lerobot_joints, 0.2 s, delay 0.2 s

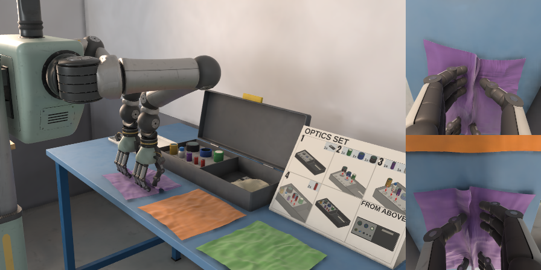R joints 92 20 -117 116 -65 -9 6, 398 -76 21, 0 0 -100, -100 5 0, 23, tips 0 -21 145, 23 20 147, 0 19 147, -23 19 147. L joints 94 18 -119 111 -63 -5 -2, 416 67 21, -1 0 -100, 100 -5 -1, 23, tips 0 21 145, 23 -20 147, 0 -20 147, -23 -20 147. Torso joints 790. Base. Camera -431 -1202 647, 66 69 -30, 72 -69 2
{"right_j1.pos": 92.4, "right_j2.pos": 20.4, "right_j3.pos": -117.3, "right_j4.pos": 115.7, "right_j5.pos": -64.9, "right_j6.pos": -9.3, "right_j7.pos": 5.7, "right_grip.pos": 18, "right_thumb_x.pos": 0.0, "right_thumb_y.pos": -21.1, "right_thumb_z.pos": 145.0, "right_index_x.pos": 23.0, "right_index_y.pos": 19.6, "right_index_z.pos": 146.5, "right_middle_x.pos": 0.0, "right_middle_y.pos": 19.4, "right_middle_z.pos": 146.6, "right_ring_x.pos": -23.0, "right_ring_y.pos": 19.5, "right_ring_z.pos": 146.8, "left_j1.pos": 94.3, "left_j2.pos": 17.7, "left_j3.pos": -119.2, "left_j4.pos": 111.2, "left_j5.pos": -62.5, "left_j6.pos": -5.3, "left_j7.pos": -2.1, "left_grip.pos": 18, "left_thumb_x.pos": 0.0, "left_thumb_y.pos": 21.1, "left_thumb_z.pos": 144.8, "left_index_x.pos": 23.0, "left_index_y.pos": -19.8, "left_index_z.pos": 146.8, "left_middle_x.pos": 0.0, "left_middle_y.pos": -19.5, "left_middle_z.pos": 146.6, "left_ring_x.pos": -23.0, "left_ring_y.pos": -19.7, "left_ring_z.pos": 146.7, "t1.pos": 790.1, "forward.pos": 0.0, "left.pos": 0.0, "turn_left.pos": 0.0}

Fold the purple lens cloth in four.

{"right_j1.pos": 92.0, "right_j2.pos": 20.3, "right_j3.pos": -117.5, "right_j4.pos": 114.8, "right_j5.pos": -64.6, "right_j6.pos": -9.1, "right_j7.pos": 4.9, "right_grip.pos": 21, "right_thumb_x.pos": 0.0, "right_thumb_y.pos": -23.4, "right_thumb_z.pos": 145.0, "right_index_x.pos": 23.0, "right_index_y.pos": 21.7, "right_index_z.pos": 146.5, "right_middle_x.pos": 0.0, "right_middle_y.pos": 21.6, "right_middle_z.pos": 146.6, "right_ring_x.pos": -23.0, "right_ring_y.pos": 21.5, "right_ring_z.pos": 146.8, "left_j1.pos": 93.9, "left_j2.pos": 17.5, "left_j3.pos": -119.3, "left_j4.pos": 110.8, "left_j5.pos": -62.3, "left_j6.pos": -5.5, "left_j7.pos": -2.3, "left_grip.pos": 18, "left_thumb_x.pos": 0.0, "left_thumb_y.pos": 21.5, "left_thumb_z.pos": 144.8, "left_index_x.pos": 23.0, "left_index_y.pos": -19.4, "left_index_z.pos": 146.7, "left_middle_x.pos": 0.0, "left_middle_y.pos": -19.2, "left_middle_z.pos": 146.6, "left_ring_x.pos": -23.0, "left_ring_y.pos": -19.1, "left_ring_z.pos": 146.6, "t1.pos": 790.1, "forward.pos": 0.0, "left.pos": 0.0, "turn_left.pos": 0.0}
